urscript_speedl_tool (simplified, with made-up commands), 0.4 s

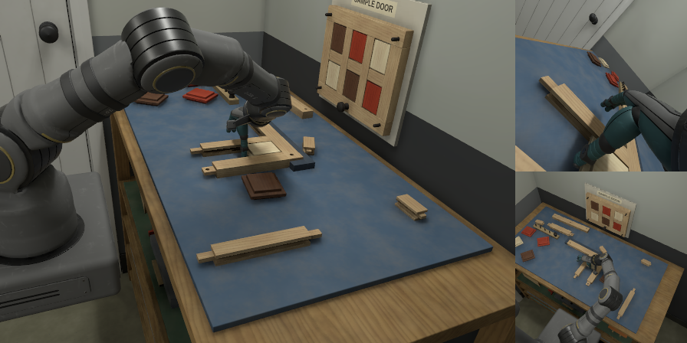R -20 445 923, -9 97 21, -38 -23 90, 81, tips 13 -10 103, 18 88 105, 4 89 105. Base. Camera 482, 3 49 87, 100 -6 0

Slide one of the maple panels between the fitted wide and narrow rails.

speedl(in_tool([-0.040, -0.067, -0.095, 0.05, -0.08, 0.37]), a=5)
rq_move(79)
set_thumb([0.002, 0.039, 0.003])
set_index([0.000, -0.035, 0.004])
set_middle([-0.002, -0.037, 0.000])
set_base([0.000, 0.000, 0.000])
